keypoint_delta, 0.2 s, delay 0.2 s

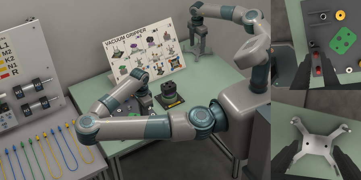R 228 1314 1789, 0 100 0, 52 0 -85, 86. L -95 1289 1220, 0 100 -1, -47 0 89, 22. Base. Camera 1355, -7 67 74, 99 11 0

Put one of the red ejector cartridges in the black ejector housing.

R500500500 L499515498501500502501500502 B500500500
